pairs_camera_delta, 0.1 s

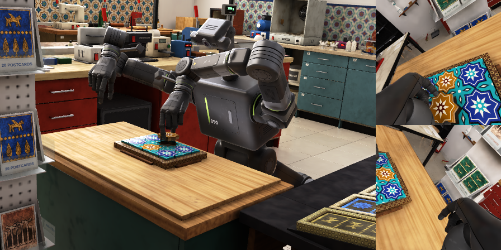R -280 -93 1594, -7 96 25, -23 23 -95, 43, tips 15 7 124, 15 86 126, 7 44 74, -10 40 66, -21 39 60. L -62 27 1505, -7 96 25, 39 -21 90, 33, tips 15 -14 124, 15 -79 125, 6 -45 63, -10 -42 56, -22 -42 51. Base. Camera 489, 7 -96 -26

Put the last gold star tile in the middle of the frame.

R: position x=+1 y=+0 z=-2 grip=-1 thumb thumb_x=+0 thumb_y=+0 thumb_z=+0 index index_x=+0 index_y=+0 index_z=+0 middle middle_x=+0 middle_y=+0 middle_z=+0 ring ring_x=+0 ring_y=+0 ring_z=+0 little little_x=+0 little_y=+0 little_z=+0 | L: position x=+0 y=+0 z=-1 rotation rx=+0.1 ry=+0.1 rz=+0.0 grip=-15 thumb thumb_x=+1 thumb_y=-17 thumb_z=-2 index index_x=+1 index_y=+16 index_z=-2 middle middle_x=+0 middle_y=+0 middle_z=+0 ring ring_x=+0 ring_y=+0 ring_z=+0 little little_x=+0 little_y=+0 little_z=+0 | base forward=+0 left=+0 turn_left=+0.0
